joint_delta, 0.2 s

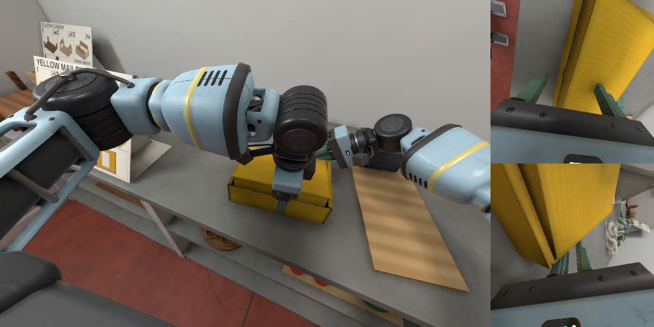R joints 112 23 -85 55 134 -62 14, 665 -47 837, -1 82 -58, -1 58 82, 15. L joints 128 16 -90 102 82 -90 -1, 501 11 877, 22 0 -98, 97 4 22, 87. Torso joints 317. Base. Camera 220 22 1220, 68 19 -71, 27 -96 0

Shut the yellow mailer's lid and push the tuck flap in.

L484501489506483511507499
